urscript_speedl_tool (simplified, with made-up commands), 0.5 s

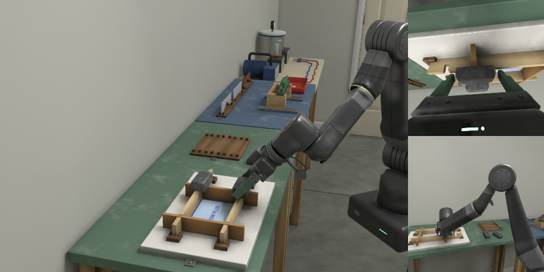R 111 595 1199, -61 77 18, -29 0 -96, 102. Base. Camera 673, 0 35 94, 100 -1 0

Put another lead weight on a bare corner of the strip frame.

speedl(in_tool([-0.014, -0.079, -0.098, -0.01, 0.00, -0.01]), a=5)
rq_move(89)
set_base([0.000, 0.000, 0.000])
